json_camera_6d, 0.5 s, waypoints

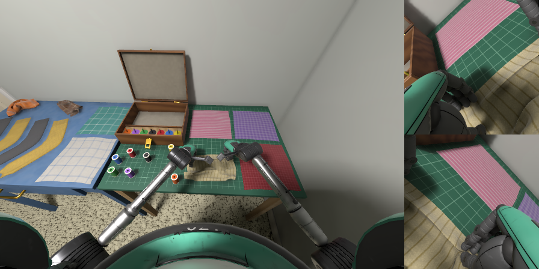R 126 111 687, -3 64 76, -24 -75 62, 0, tips 15 32 124, 21 46 124, 4 49 124, -12 47 122, -27 49 110. L -48 130 672, 2 65 76, -11 76 -65, 36, tips 15 -21 125, 21 -72 125, 5 -72 125, -13 -73 122, -28 -75 110. Base. Head 0 48. Camera 612, 0 -65 -76
{"right": {"position": [0.126, 0.111, 0.687], "rotation": [-0.970, 0.168, -0.175, -0.241, -0.747, 0.620], "gripper": 0.000, "thumb": [0.015, 0.032, 0.124], "index": [0.021, 0.046, 0.124], "middle": [0.004, 0.049, 0.124], "ring": [-0.012, 0.047, 0.122], "little": [-0.027, 0.049, 0.110]}, "left": {"position": [-0.048, 0.130, 0.672], "rotation": [0.994, 0.070, -0.085, -0.108, 0.756, -0.646], "gripper": 0.036, "thumb": [0.015, -0.021, 0.125], "index": [0.021, -0.072, 0.125], "middle": [0.005, -0.072, 0.125], "ring": [-0.013, -0.073, 0.122], "little": [-0.028, -0.075, 0.110]}, "base": [0.000, 0.000, 0.000], "head": [0.000, 0.839]}

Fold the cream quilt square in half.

{"right": {"position": [0.126, 0.111, 0.688], "rotation": [-0.970, 0.168, -0.175, -0.241, -0.747, 0.620], "gripper": 0.000, "thumb": [0.015, 0.037, 0.123], "index": [0.021, 0.043, 0.123], "middle": [0.004, 0.049, 0.124], "ring": [-0.012, 0.046, 0.122], "little": [-0.027, 0.049, 0.110]}, "left": {"position": [-0.049, 0.135, 0.670], "rotation": [0.994, 0.070, -0.085, -0.109, 0.754, -0.648], "gripper": 0.028, "thumb": [0.015, -0.025, 0.125], "index": [0.021, -0.068, 0.125], "middle": [0.004, -0.067, 0.125], "ring": [-0.013, -0.068, 0.122], "little": [-0.027, -0.071, 0.110]}, "base": [0.000, 0.000, 0.000], "head": [-0.001, 0.839]}
